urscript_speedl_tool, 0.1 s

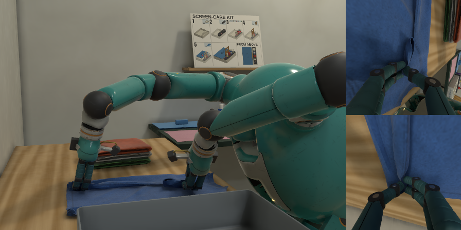R -251 332 999, -27 94 20, 24 27 -93, 0, tips 0 -5 146, 12 8 147, -12 6 146. L 44 326 997, -20 77 61, -8 -64 77, 0, tips 0 7 146, 12 -4 147, -12 -5 147. Base. Camera 357, 0 14 99, 100 0 0

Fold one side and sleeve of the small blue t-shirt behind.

speedl(in_tool([-0.005, -0.010, 0.002, -0.21, 0.12, 0.02]), a=5) # right
rq_move(255) # right
set_thumb([0.000, 0.000, 0.000]) # right
set_index([0.000, 0.000, 0.000]) # right
set_middle([0.000, 0.000, 0.000]) # right
speedl(in_tool([0.000, 0.023, 0.003, 0.07, 0.02, 0.02]), a=5) # left
rq_move(254) # left
set_thumb([0.000, 0.000, 0.000]) # left
set_index([0.000, 0.000, 0.000]) # left
set_middle([0.000, 0.000, 0.000]) # left
set_base([0.000, 0.000, 0.00])
